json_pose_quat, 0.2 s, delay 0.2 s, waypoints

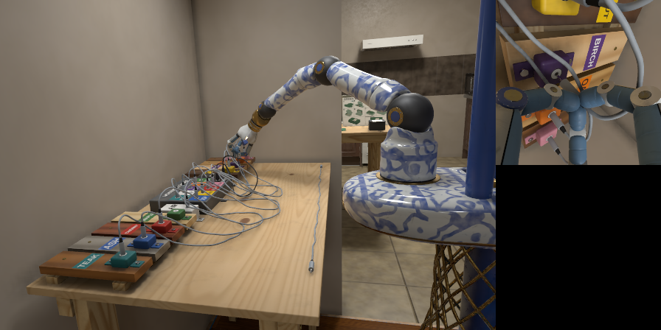R 681 -447 105, 66 -18 -73, 67 -31 68, 2, tips 0 -7 130, 9 4 133, -9 4 133. Base. Camera 248 988 395, 25 -94 -23, -97 -24 -6
{"arm": {"position": [0.681, -0.447, 0.105], "rotation": [0.278, 0.774, 0.516, 0.239], "gripper": 0.002, "thumb": [0.000, -0.007, 0.130], "index": [0.009, 0.004, 0.133], "middle": [-0.009, 0.004, 0.133]}, "base": [0.000, 0.000, 0.000]}

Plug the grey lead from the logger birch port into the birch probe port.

{"arm": {"position": [0.681, -0.449, 0.099], "rotation": [0.278, 0.772, 0.520, 0.236], "gripper": 0.000, "thumb": [0.000, -0.006, 0.130], "index": [0.002, 0.002, 0.128], "middle": [-0.002, 0.002, 0.128]}}
